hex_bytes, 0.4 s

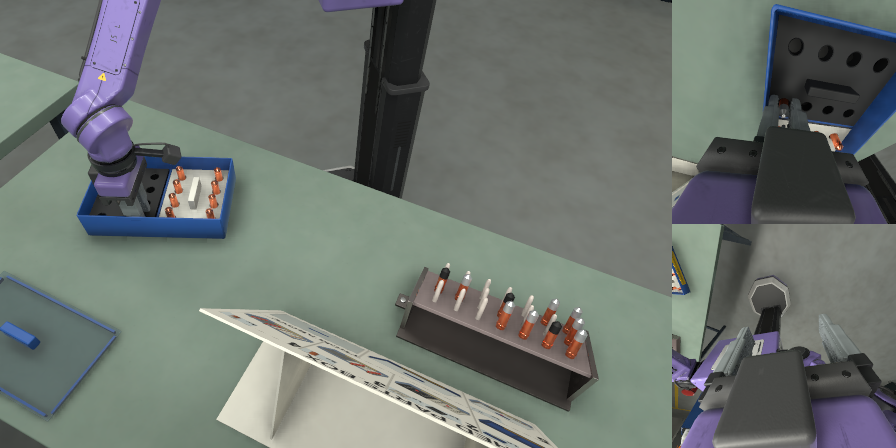R -327 146 1238, 0 100 0, -26 0 97, 94. L -330 694 558, 0 100 0, 1 0 100, 18. Base. Camera 1587, 3 79 61, 100 -4 0

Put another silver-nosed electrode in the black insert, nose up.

8008008008008008000007EE80171B800800800CF5800800800
